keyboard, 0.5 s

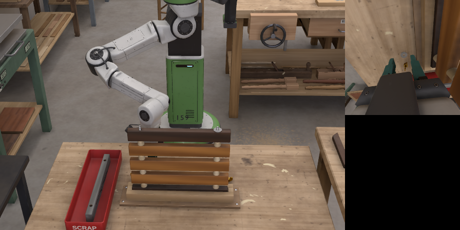R -103 1130 1490, 0 100 0, -6 0 -100, 43. Base. Camera 1967, -1 53 85, 100 2 0

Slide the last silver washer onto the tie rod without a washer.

> a22 f31 w1
